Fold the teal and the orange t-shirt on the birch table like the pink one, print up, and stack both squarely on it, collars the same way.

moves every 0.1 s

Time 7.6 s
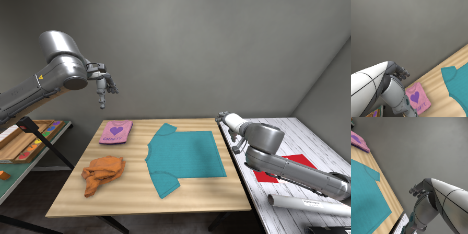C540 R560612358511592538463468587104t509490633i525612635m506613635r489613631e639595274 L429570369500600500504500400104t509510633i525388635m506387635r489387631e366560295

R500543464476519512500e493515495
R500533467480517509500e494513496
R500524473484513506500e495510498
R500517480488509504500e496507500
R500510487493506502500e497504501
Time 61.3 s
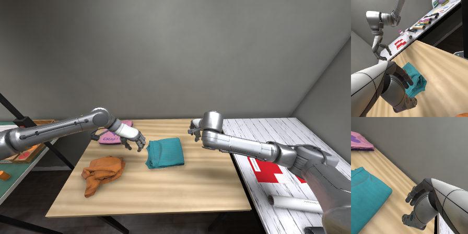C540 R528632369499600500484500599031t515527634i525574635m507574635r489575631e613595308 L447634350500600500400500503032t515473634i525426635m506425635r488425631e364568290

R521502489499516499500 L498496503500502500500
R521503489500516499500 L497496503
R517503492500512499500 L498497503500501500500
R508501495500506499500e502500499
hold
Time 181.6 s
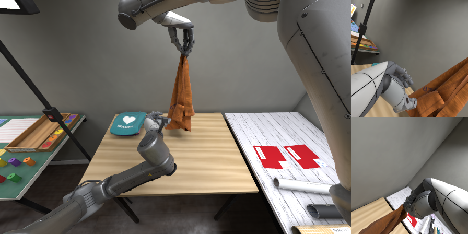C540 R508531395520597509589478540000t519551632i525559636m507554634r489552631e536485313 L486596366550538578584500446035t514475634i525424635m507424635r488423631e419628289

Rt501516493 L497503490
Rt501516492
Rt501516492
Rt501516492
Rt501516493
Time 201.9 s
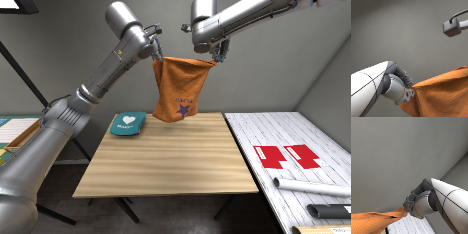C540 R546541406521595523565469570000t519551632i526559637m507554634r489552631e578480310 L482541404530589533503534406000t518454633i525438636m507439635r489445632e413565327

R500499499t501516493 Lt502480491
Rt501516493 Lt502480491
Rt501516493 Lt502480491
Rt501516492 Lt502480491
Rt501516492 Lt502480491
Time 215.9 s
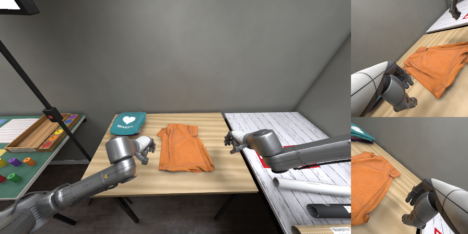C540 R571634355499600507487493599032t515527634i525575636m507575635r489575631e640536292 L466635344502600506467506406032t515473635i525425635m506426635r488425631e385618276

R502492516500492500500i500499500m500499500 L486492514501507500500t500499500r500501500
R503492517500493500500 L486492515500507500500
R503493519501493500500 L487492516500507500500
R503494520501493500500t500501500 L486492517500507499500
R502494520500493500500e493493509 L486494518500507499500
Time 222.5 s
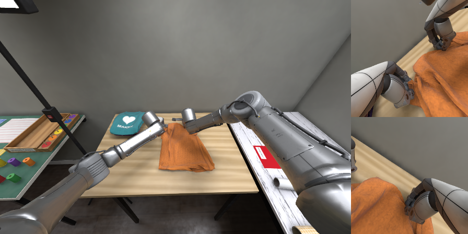C540 R517663419500600502510498599000t518547630i524562634m506564633r489565631e565562337 L473662409500600502486502401001t518454630i524438633m506436633r489435631e422611308

R500500495t500508497i500492498m500497499r500497500 L500498496t499492498i499507498m500504500r500503500
R500500495t500509496i500491497m500497499r500497500 L500499497t499492498m500503500r500503500
R500500495t500510496i499491497m500497499r500497500 L500499497t500492497i499509498m500503500r500503500
R500500495t500509497 L500499496t500491496i499510497m500503499r500503500
R500500495t500510497i498491497m500498500 Lt500490497m500503500r500503500
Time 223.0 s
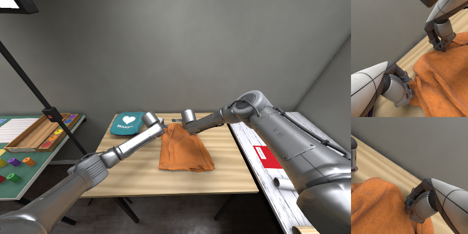C540 R517663417500600502510498599000t519549630i524562634m507561633r489561631e566562337 L473662407500600502486502401000t518453630i524438634m506441632r489439632e421612307

Rt500510496i499490497r500499500 Lt500490496i499510497
Rt500510496m500497500r500498500 Lt500489496i499511496r500502500
Rt500511495i498488496 Lt500489496i498512496m500502500r500502500
Rt500511496m500496499r500498500 Lt500488496i498512496
Rt500511496 L500499498t500488496i498513496r500502500
Rt500512495 Lt500488495m500502499
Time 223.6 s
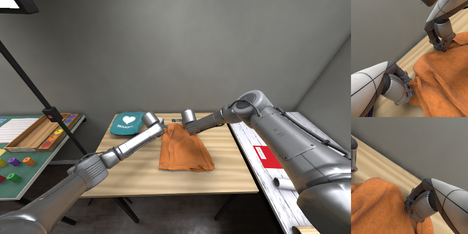C540 R517663417500600502510498599000t519549631i524562635m507560634r489558631e566562337 L473662407500600502486502401000t518452631i525438635m506443633r489443632e421612307

Rt500512495i499488496r500499500 Lt501487494i498514495m500503499r500502500
Rt500512495 Lt501487494
R501500498t500512495m499496499r500499500 Lt501487494i497514495
R502497499t500512495i498488496r500499500 L500497500t501487494e500495504
R503495499t500513495 L500494500t501486494r500501500
R503493500t501513494i497488495m500496498r500499500 L499492500t501486494
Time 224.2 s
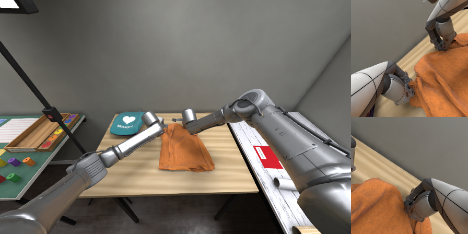C540 R517661417500600502510498599000t519549631i526561635m506559634r489557631e567561337 L473661407500600502486502401000t518452631i525438636m507444633r489445632e420611307

R504491500t501513494i497487495m500496498r500499500 L499491500t501486494i497515494m500502499
R505490500t501513494r500499500e499493501 L500491500t501486494
R505490500t501513494 L500491500t501486494
R506490501t501513495r500499500 L499491501t501486494
R507492501t501513495 L498491501t501486494
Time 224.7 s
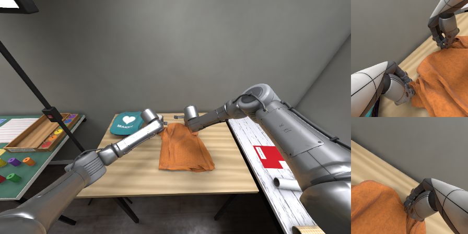C540 R520657418500600502510498599000t519549631i525561636m506558634r489555632e569556337 L473656408500600502486502401000t518452632i525438636m507445633r489446632e419610308

R507493502t501513495 L498492501t501486494
R509494502t501514494m500496499 L497493502t501486494
R511494502t501514494i497486495 L496494502t501486494
R511495503t501514494r500499500 L494494502t501486494
R512495504t501514493m500496498 L492494503t501486494
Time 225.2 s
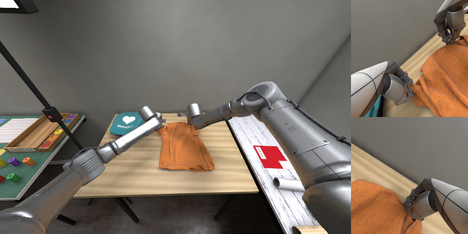C540 R525654420500600502510498599000t519550632i525561636m506556634r489555632e572554337 L470653410500600502486502401000t518452632i525438636m507445633r489446632e418608309

R514496504t501514494i498485494r500499500 L490495504t501486494
R515497503t501514494 L489496504t501486494
R514497502t501513494e502500500 L490496504t501486494
R513497502t500512494i496486494m500497499r500499500e501500500 L490497503t501486494
R513498502t500512494e502501499 L490498502t501486494
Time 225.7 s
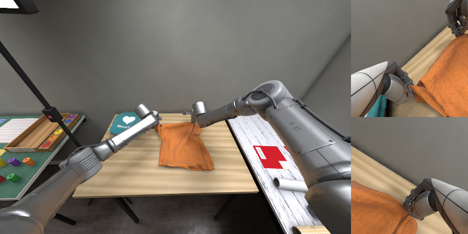C540 R533653422500600502510498599000t519552631i526560636m506555633r489554632e576553336 L465652412500600502486502401000t518452632i525438636m507445633r489446632e415606310

R512500501t500512494 L491500501t501486494
R510500501t500512495 L493501501t501486494
R510501501t500512495 L494502500t501486494
R510502501t500512494 L494503500t501486494
R509502500t500512494 L494504500t501486494
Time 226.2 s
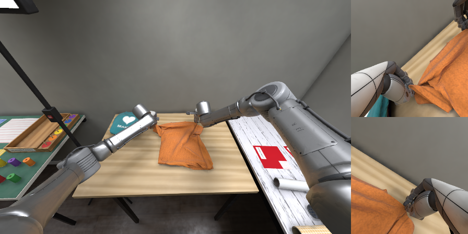C540 R537654424500600502510498600000t519552631i526560636m506555634r489553632e579554336 L461653413500600502486502401000t518452632i525438636m507445633r489446632e414606309

R509502499t500512494 L494504500t501486494
R509503499t501512494 L495504499t501486494i498514495
R506503499t500512494 L497503499t501486494
R503501499t500512494 L498502499t501486494m499503499
Rt501512494 L499500499t501485494
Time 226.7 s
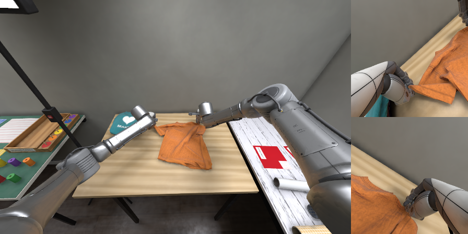C540 R541656424500600502510498599000t519552631i526560636m506555633r489553632e580555335 L459656414500600502486502401000t518452632i525439636m506445633r489446632e413606309

Rt501512494 Lt501485494
Rt501512494 Lt501485493i498514494r500501500
Rt501513494 Lt501485493i498515494
Rt501513495 Lt501485493
Rt501512495 Lt501485493
Rt501512494 L501499498t501485494
Rt500512494i496485494m500497499 Lt501485494
Rt500512494 Lt501485494
Rt501512494i497485494 Lt501485493
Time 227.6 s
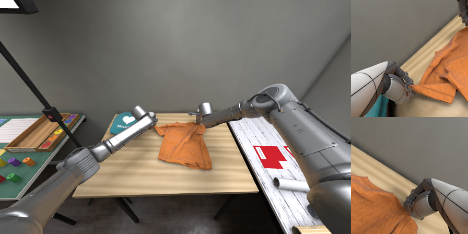C540 R541656424500600502510498599000t519552631i525560636m506555634r489553632e580555335 L459656413500600502486502401000t518451632i526439636m506445633r489446632e413606309

Rt501513494 Lt501485493m500503499
R500500498t501513494 L498500499t501485493
R500504498t501513494 L496503499t501485493
R500507498t501513494 L495505499t501485494
R500507498t501513494 L495506498t501485494
R500506498t501513494 L495504498t501485493
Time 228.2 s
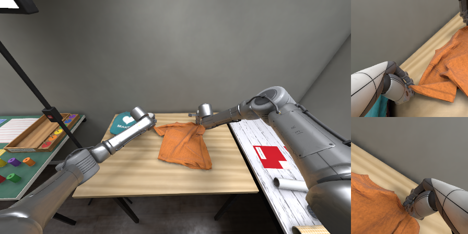C540 R541658424500600502510498599000t519552631i526560636m506555634r489553632e580558335 L458658413500600502486502401000t518451632i526439636m506446633r489446632e413607308

R500504499t501513494 L496502499t501485493r500501500
R501501499t501513494 L497501499t501487494i497514495m500502499r500500499
Rt501513494 L498500499t500495498i497508497m500498500r500497500
Rt501513494 L498499499t498506502i498501499m501493502r500492500
Rt501513494 Lt498510502i499498499m501492502r500491500
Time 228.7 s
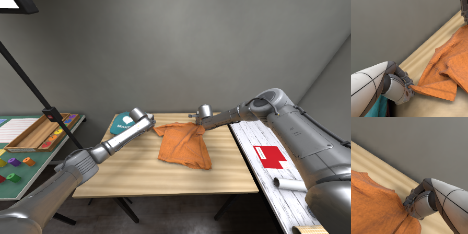C540 R541660424500600502510498599000t519552631i526560636m506555634r489553632e580559335 L456659413500600502486502401000t518453632i525439636m506443634r489443631e412607308

Rt501513494 Lt498511502i500498499r500493500
Rt501513494 Li500497500
Rt501513494 Lt500502500
Rt501513494
Rt501513494 L499498499t500501500i500498501m500497500r500497500
Rt501513494 Lt500502500
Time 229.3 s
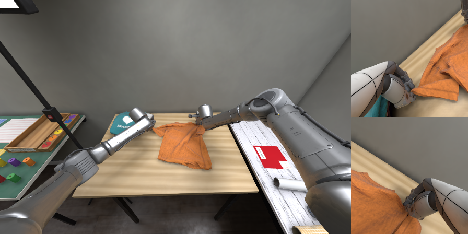C540 R541660424500600502510498599000t519552631i526560636m506555634r489553632e580559335 L456659413500600502486502401011t516463634i525436635m507436635r489436631e412607308

Rt501513494 Lt499503500i500497500m500496500r500496500
Rt501513494 Lt499503500i500497500
Rt501513494
Rt501513494 Li500499500
Rt501513494 L499498498t500503500i500498500m500497500r500497500
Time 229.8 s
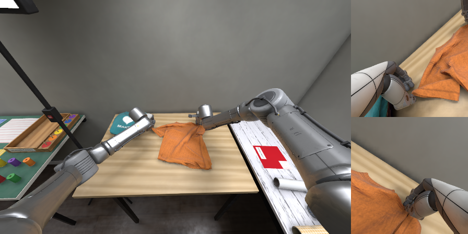C540 R541660424500600502510498599000t519552631i526560636m506555634r489553632e580559335 L455659413500600502486502401018t516467634i525432636m507432635r489432631e412607308

Rt501513494 Li500498500
Rt501513494 Li500498500
Rt501513494
Rt501513494 Lt500502500i500497500m500497500r500498500
Rt501513494 L500498499
Rt501513494
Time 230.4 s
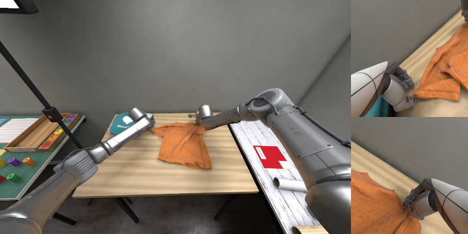C540 R541660424500600502510498599000t519552631i526560636m506555634r489553632e580559335 L455659413500600502486502401027t515471634i525428636m507427635r489427631e412607307

Rt501513494 Lt500501500
Rt501513494 L500497499500499500500
Rt501513494 L501494499500497500500
Rt501513494 L502491500500496500500
R500499498t501513494 L502487500500496500500
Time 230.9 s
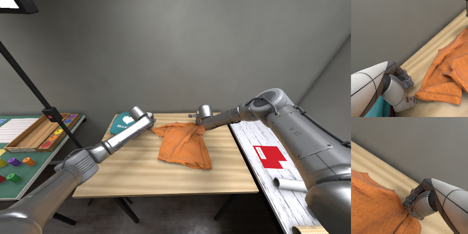C540 R541660424500600502510498599000t519552631i526560636m506555634r489553632e580559335 L455657413500600502490502401028t515471634i525427636m507427635r489427631e412607308

Rt501513494 L503485500500495500500
Rt501513494 L504485501500495500500
Rt501513494 L505487501500496500500
Rt501513494 L505490500500496500500
Rt501513494 L505493501500495500500
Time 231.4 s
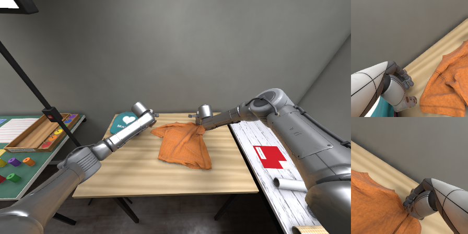C540 R541660424500600502510498599000t519552631i526560636m506555634r489553632e580559335 L458650414500600502500502400028t515471634i525427636m507427635r489427631e414606310

Rt501513494 L506496501500495500500
Rt501513494 L507498501500496501500
Rt501513494 L509499501500496501500
Rt501513494 L511500502500495500500
Rt501513494 L512500502500495500500e515496507
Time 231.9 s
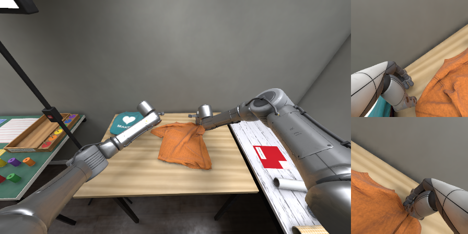C540 R541660424500600502510498599000t519552631i526560636m506555634r489553632e580559335 L462650416500600501508501400028t515471634i525427636m507427635r489427631e420605312

Rt501513494 L514499502501496500500e515495507
Rt501513494 L515499502501496500500
Rt501513494 L516500502500496500500
Rt501513494 L517499503500495500500
Rt501513494 L519499503500495500500
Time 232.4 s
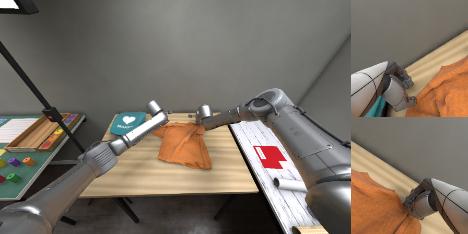C540 R541660424500600502510498599000t519552631i526560636m506555634r489553632e580559335 L471650418500600501517501402028t515471634i525427636m507427635r489427631e429604315

Rt501513494 L519500503500496500500
Rt501513494 L520501503500496500500
Rt501513494 L521501503501495500500
Rt501513494 L517500502501496500500
Rt501513494
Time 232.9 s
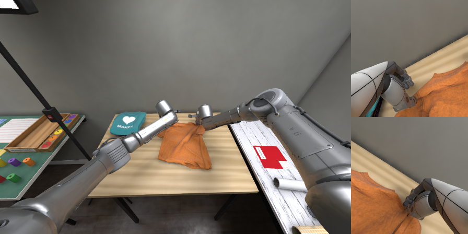C540 R541660424500600502510498599000t519552631i526560636m506555634r489553632e579559335 L481651421500600502524502403028t515471634i525427636m507427635r489427631e441601317

Rt501513494
Rt501513494
Rt501513494 L499499498
Rt501513494
Rt501513494
Rt501513494 L501500499500499500500
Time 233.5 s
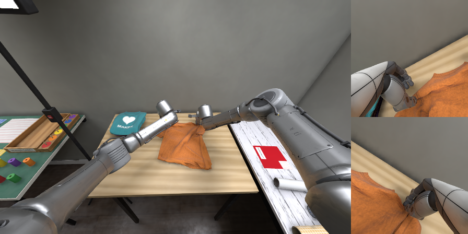C540 R541660424500600502510498599000t519552631i526560636m506555634r489553632e579559335 L481651420500600502524502403028t515471634i525427636m507427635r489427631e442601317

Rt501513494 L502502500500497500500
Rt501513494 L504503501500496500500
Rt501513494 L504504501500496500500m500501500
Rt501513494 L503506501500495500500
Rt501513494 L503509500500494500500
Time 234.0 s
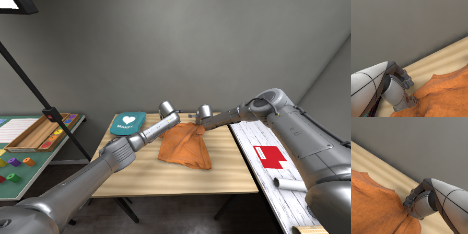C540 R541660424500600502510498599000t519552631i526560636m506555634r489553632e579559335 L483654422500600501532501405027t515471634i525427636m507428635r489427631e448600318

Rt501513494 L502510499501495500500
Rt501513494 L501511498501496500500
Rt501513494 L499511498
Rt501513494 L499511498500499500500
Rt501513494 L499511498
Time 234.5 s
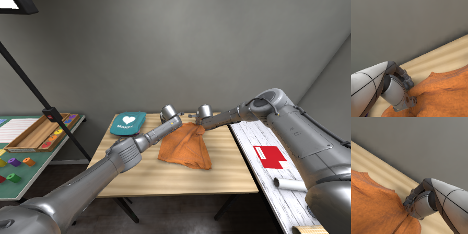C540 R541660424500600502510498599000t519552631i526560636m506555634r489553632e579559335 L484660422499600502538502407027t515471634i525427636m507428635r489427631e453600318

Rt501513494 L500509498
Rt501513494 L499504498
Rt501513494
Rt501513494
Rt501513494
Rt501513494 Lt500499501i500503500m500502500r500502500
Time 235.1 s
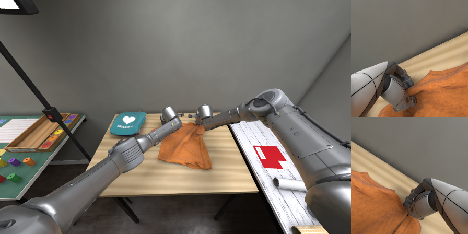C540 R541660424500600502510498599000t519552631i526560636m506555634r489553632e579559335 L484662422500600501538501407027t515471634i525427636m507428635r489427631e455600318

Rt501513494 L500502497t500497499i500503499r500504500
Rt501513494 L500502495t501488497i499508498m499504499r500507500
Rt501513494 L500502494t502479494i499511497m499506498r500506500
Rt501513494 L500501495t502480494i499511497m500506498
Rt501513494 L500500495t500487496m500505499r500502500
